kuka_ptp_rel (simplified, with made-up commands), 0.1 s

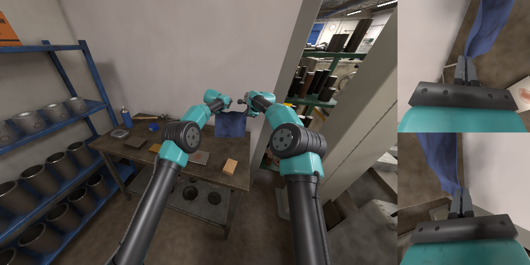R joints -10 54 45 -8 44 -88, 912 -177 259, 62 28 -73, 77 -2 64, 2. L joints -21 61 43 -27 44 -58, 912 24 254, 63 -17 -76, -78 -13 -61, 2. Camera 57 14 659, 81 13 -57, 16 -99 0

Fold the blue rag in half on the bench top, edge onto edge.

R: PTP_REL {A1 -0.02, A2 0.75, A3 -0.92, A4 -1.43, A5 -0.12, A6 0.43}
R: GRIP(0.0)
L: PTP_REL {A1 0.15, A2 0.94, A3 -1.67, A4 0.40, A5 0.03, A6 -2.26}
L: GRIP(0.0)
